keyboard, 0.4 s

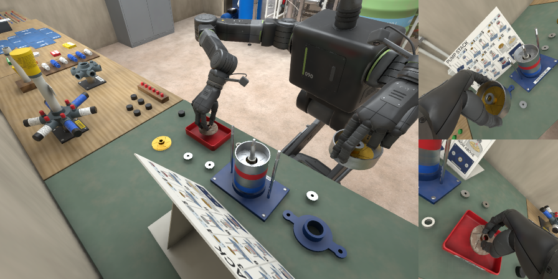R -30 530 635, 0 100 0, -69 0 -72, 12, tips 15 33 124, 23 61 125, 5 60 125, -10 43 56, -22 42 51. L 283 338 323, 0 100 0, 85 0 52, 84, tips 15 2 125, 24 -99 126, 6 -96 126, -10 -43 56, -22 -42 50. Camera 583, -3 69 72, 100 5 0

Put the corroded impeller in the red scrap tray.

R> f23 x12 L> x15
